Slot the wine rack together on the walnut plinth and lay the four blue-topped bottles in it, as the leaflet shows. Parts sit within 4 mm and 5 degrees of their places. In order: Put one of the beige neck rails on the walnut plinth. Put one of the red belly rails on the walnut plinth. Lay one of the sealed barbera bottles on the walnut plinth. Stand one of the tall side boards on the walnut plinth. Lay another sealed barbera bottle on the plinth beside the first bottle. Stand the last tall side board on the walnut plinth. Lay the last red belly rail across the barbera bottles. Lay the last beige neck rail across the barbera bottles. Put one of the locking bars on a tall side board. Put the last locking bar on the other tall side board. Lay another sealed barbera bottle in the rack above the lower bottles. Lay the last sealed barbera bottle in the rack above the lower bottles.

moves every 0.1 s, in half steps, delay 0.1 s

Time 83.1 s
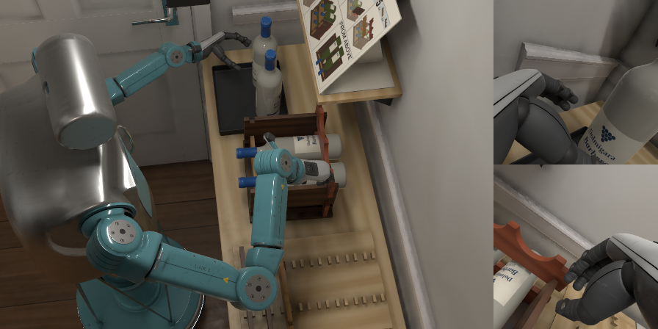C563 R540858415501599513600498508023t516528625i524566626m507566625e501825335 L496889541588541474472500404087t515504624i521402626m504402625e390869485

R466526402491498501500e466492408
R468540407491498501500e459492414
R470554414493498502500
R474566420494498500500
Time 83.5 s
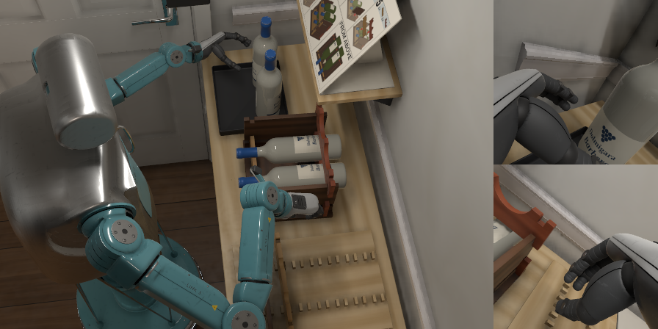C563 R532864393501600507600498510023t516528625i524566626m507566625e494823315 L496889541588541474472500404087t515504624i521402626m504402625e390869485

R477572425494498500500
R476576427494500500500
R477574430496500500500
R478570434496498500500
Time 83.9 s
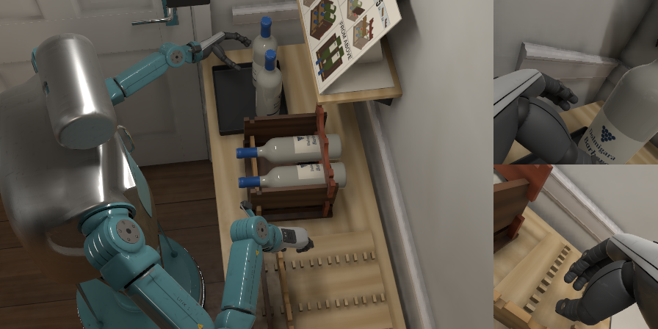C563 R527878377502600503599498511023t516528625i524566626m507566625e484821302 L496890541588541474472500404087t515504624i521402626m504402625e390869485

R484564441
R493552461498500499500
R504534482498500499500
R506518496
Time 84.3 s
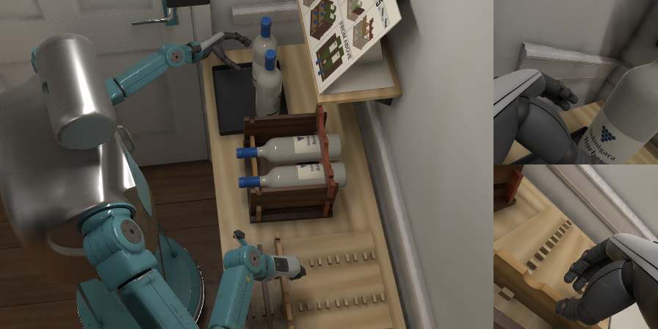C563 R523892365502600501599498512023t516528625i524566626m507566625e477820295 L496889541588541474472500404087t515504624i521402626m504402625e390869485

hold
hold
hold
R500512500
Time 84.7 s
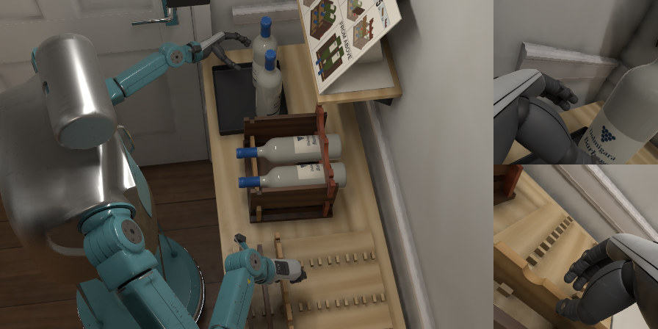C563 R524894364502600500599498512023t516528625i524566626m507566625e477821295 L496889541588541475472500404087t515504624i521402626m504402625e390869485

R500524500
R500532500
R500534500t500505500i500495500m500497500
R500530500t500507500i500493500m500495500e504510508
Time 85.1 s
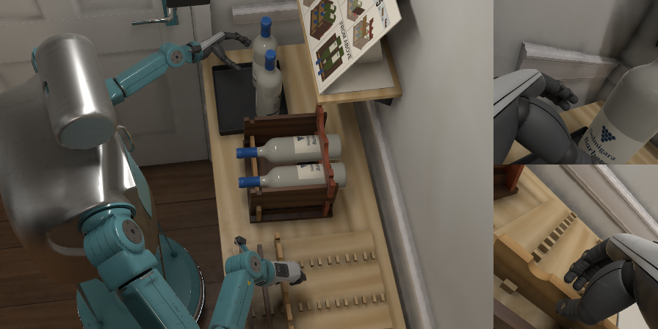C563 R524899364502600500599498512023t516528625i524566626m507566625e477823296 L496889541588541475472500404087t515504624i521402626m504402625e390869485

R500522500t500507500i500493500m500495500
R500510500t500506500i500493500m500495500
Rt499506500i500493500m500495500
R500502500t499501499i500498499m500494500
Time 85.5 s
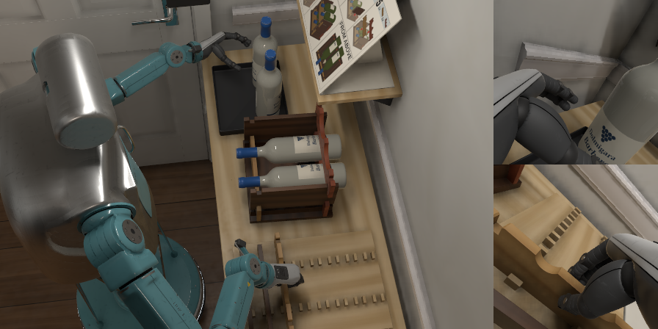C563 R524903364502600500599498512010t516534625i524559627m507560626e477825297 L496889541588541475472500404087t515504624i521402626m504402625e390869485

Rm500497500
Rt500509498i499493498m499498499
Rt501515496i498492498m499498498
Rt502517495i498490497m499495497
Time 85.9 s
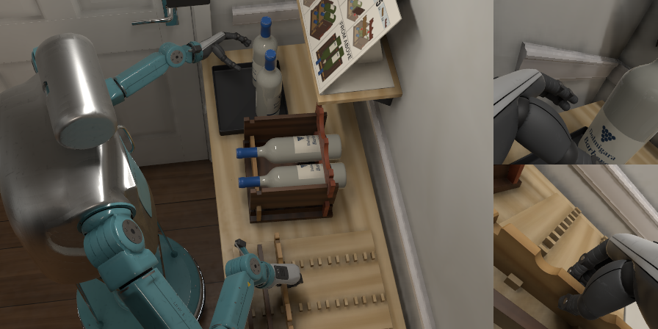C563 R524903364502600500599498512008t515534625i525557626m507558626e477825298 L496890541588541475472500404087t515504624i521402626m504402625e390869485

R500498500
R500488500
R500476500
R501472498
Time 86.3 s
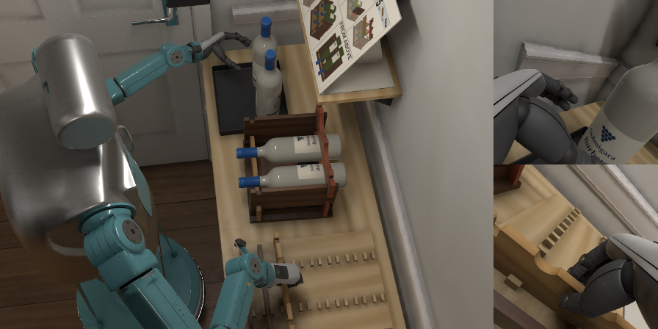C563 R524902364501600500599498512007t515536625i525557626m506558625e477825297 L496890541588541475472500404087t515504624i521402626m504402625e390869485

R500474500
hold
R500494500
hold
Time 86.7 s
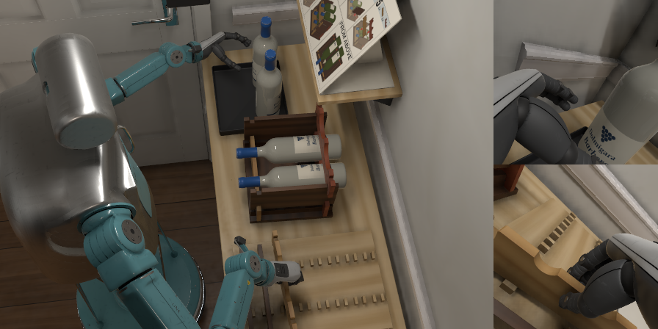C563 R524898364502600500599498512007t515536625i525557626m506558626e477822296 L496889541588541475472500404087t515504624i521402626m504402625e390869485

hold
R498482506
R495460513
R492434521500502500500
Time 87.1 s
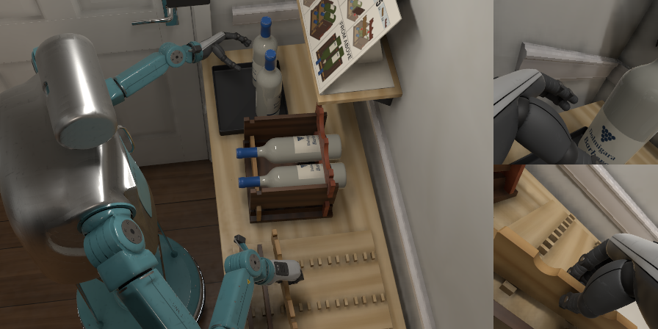C563 R524895365502600500599498512007t515536625i525557626m506558626e477822296 L496890541588541475472500404087t515504624i521402626m504402625e390869485

R490414528
R488404532500502500500
R488402532
R486402537500502500500e531486525
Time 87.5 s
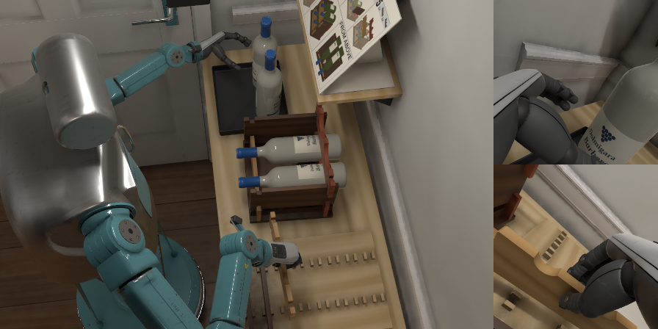C563 R521877371502600500599498510007t515536625i525557626m506558626e479818296 L496889541588541475472500404087t515504624i521402626m504402625e390869485

R486406544
R485414556499502502500
R485426569499504502500
R486442584
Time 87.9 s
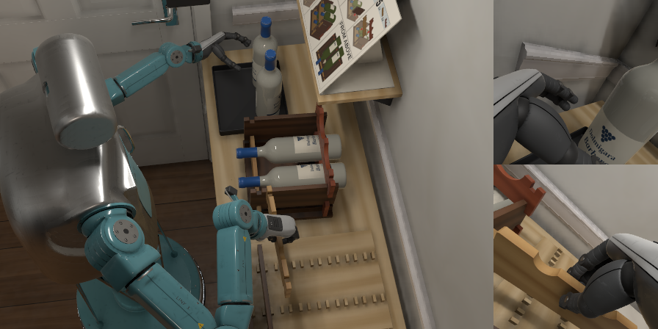C563 R518858381502600500600498509007t515536625i525557626m506558626e487817303 L496889541588541475472500404087t515504624i521402626m504402625e390869485

R486458595500502500500e561516617
R485474603500502500500e558494620
R484484605500502500500e550472617
R484492605500502500500e541456613
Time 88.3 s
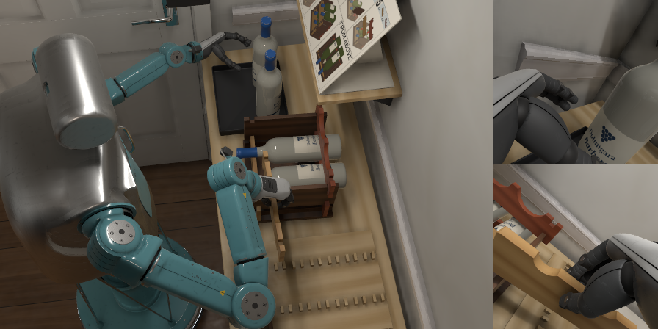C563 R515850402502600500600498507007t515536625i525557626m506558626e501820326 L496890541588541475472500404087t515504624i521402626m504402625e390869485

R482496604500504500500e532448610
R479500603e521446610
R477506602502502501500e509446608
R473512601502502501500e499446606
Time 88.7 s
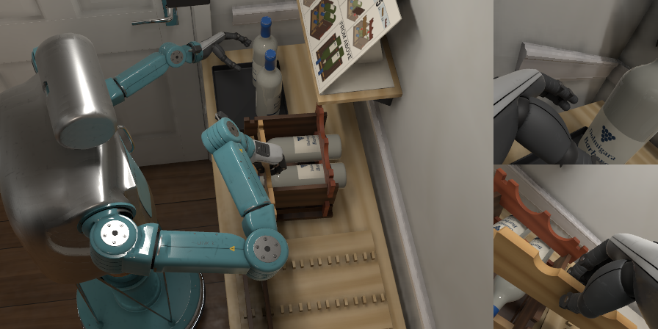C563 R511850424501600499600499504007t515536625i525557626m506558626e508810351 L496890541588541475472500404087t515504624i521402626m504402625e390869485

R473514596503504499500e489450605
R476522583e482478587
R481530563e480506565
R489534534t504515496i497490497m500493497
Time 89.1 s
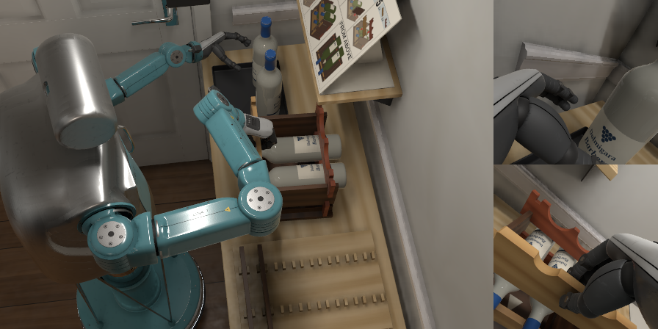C563 R506854443502600500600498502007t515536625i525557626m506558626e506801373 L496890541588541475472500404087t515504624i521402626m504402625e390869485

R495532513500500500500
R499518502
hold
hold
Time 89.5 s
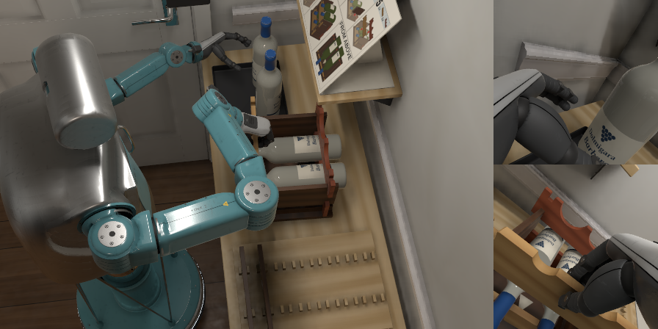C563 R506860446502600500600498502007t515535626i524557627m507558625e504804378 L496890541588541475472500404087t515504624i521402626m504402625e390869485

R501500498504498501500
R501502498506498502500
R501502498506496502500
R503502499506496502500
